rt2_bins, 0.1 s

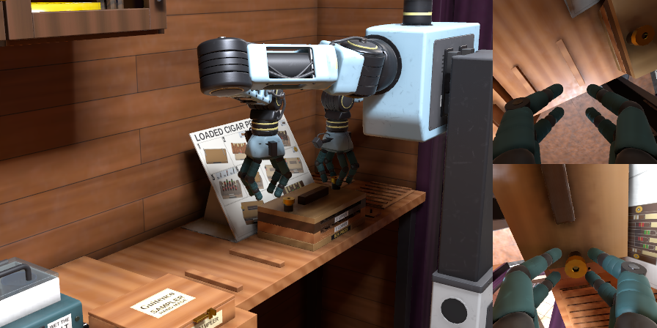R 332 -168 110, 0 -1 -100, 98 -19 0, 33, tips 18 -25 131, 19 25 131, -19 23 131, -19 -29 131. L 309 206 170, 0 0 -100, -48 -88 0, 30, tips 18 23 131, 19 -23 131, -19 -23 131, -19 23 131. Base. Camera -542 1417 617, 58 -78 -25, -80 -60 -1

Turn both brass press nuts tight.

0 128 127 129 128 128 128 187 128 128 128 128 127 127 128 128 128 128 128 128 128 128 128 128 128 128 185 128 128 128 128 128 128 128 128 128 128 128 128 128 128 128
